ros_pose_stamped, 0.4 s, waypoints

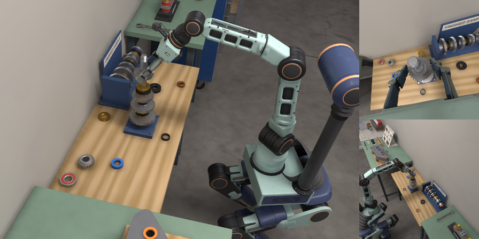R 558 -152 283, 57 -16 -81, -28 -96 0, 72. Base. Camera 639 1014 1136, -15 -72 -68, -99 12 9
pose: {position: {x: 0.5582, y: -0.1524, z: 0.2828}, orientation: {x: 0.942, y: -0.134, z: 0.306, w: 0.042}}
gripper: {position: 0.0721}
base: {forward: 0.0000, left: 0.0000, turn_left: 0.000}

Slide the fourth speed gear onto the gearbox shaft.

pose: {position: {x: 0.5572, y: -0.1518, z: 0.2429}, orientation: {x: 0.942, y: -0.134, z: 0.305, w: 0.042}}
gripper: {position: 0.0629}
base: {forward: 0.0001, left: -0.0001, turn_left: 0.000}
